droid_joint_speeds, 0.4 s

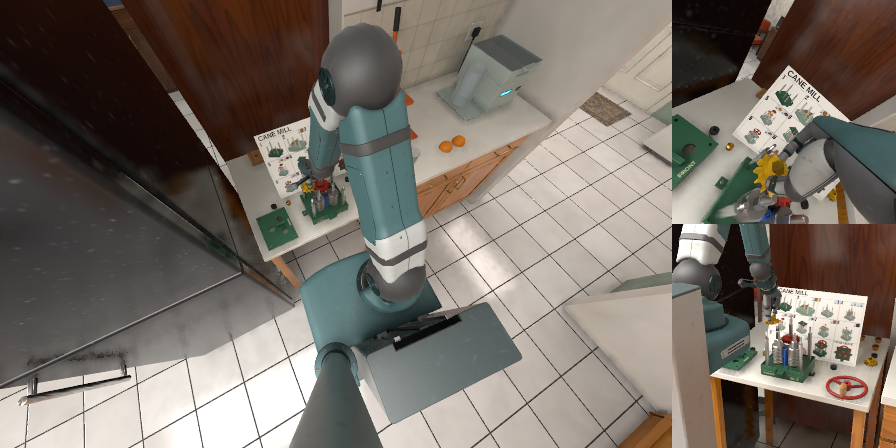R joints -7 29 132 -17 4, 517 72 232, -1 4 -100, 100 6 -1, 14, tips 15 26 124, 16 65 125, 6 45 63. Torso joints 858. Base. Camera -2 151 929, 41 -15 -90, -35 -94 0

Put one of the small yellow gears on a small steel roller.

[0.13, 0.05, 0.14, -0.29, -0.03, 1.00, 0.000, 0.000, 0.000, 0.000, 0.000, 0.000, 0.000, 0.000, 0.000, 0.000, 0.000, 0.000, 0.000]
